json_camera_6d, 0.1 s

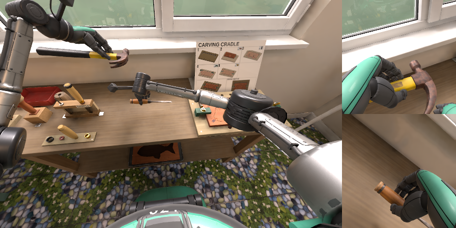R -160 -73 605, -12 58 81, -20 -81 55, 22, tips 15 28 124, 21 65 125, 4 64 126, -13 61 122, -27 61 109. L -268 -256 488, 46 45 76, 10 83 -55, 21, tips 15 -30 124, 21 -66 126, 4 -66 126, -13 -65 122, -28 -65 109. Base. Head -6 44. Camera 499, 2 -61 -80
{"right": {"position": [-0.160, -0.073, 0.605], "rotation": [-0.974, 0.094, -0.208, -0.196, -0.812, 0.550], "gripper": 0.022, "thumb": [0.015, 0.028, 0.124], "index": [0.021, 0.065, 0.125], "middle": [0.004, 0.064, 0.126], "ring": [-0.013, 0.061, 0.122], "little": [-0.027, 0.061, 0.109]}, "left": {"position": [-0.268, -0.256, 0.488], "rotation": [0.881, -0.328, -0.341, 0.096, 0.829, -0.551], "gripper": 0.021, "thumb": [0.015, -0.030, 0.124], "index": [0.021, -0.066, 0.126], "middle": [0.004, -0.066, 0.126], "ring": [-0.013, -0.065, 0.122], "little": [-0.028, -0.065, 0.109]}, "base": [0.000, 0.000, 0.000], "head": [-0.106, 0.767]}

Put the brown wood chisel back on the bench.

{"right": {"position": [-0.176, -0.062, 0.621], "rotation": [-0.972, 0.092, -0.215, -0.197, -0.815, 0.545], "gripper": 0.007, "thumb": [0.017, 0.053, 0.116], "index": [0.021, 0.050, 0.120], "middle": [0.005, 0.055, 0.122], "ring": [-0.013, 0.059, 0.121], "little": [-0.027, 0.061, 0.109]}, "left": {"position": [-0.268, -0.256, 0.485], "rotation": [0.881, -0.328, -0.342, 0.095, 0.830, -0.549], "gripper": 0.006, "thumb": [0.015, -0.054, 0.114], "index": [0.021, -0.050, 0.121], "middle": [0.005, -0.060, 0.124], "ring": [-0.012, -0.063, 0.122], "little": [-0.027, -0.063, 0.109]}, "base": [0.000, 0.000, 0.000], "head": [-0.106, 0.767]}
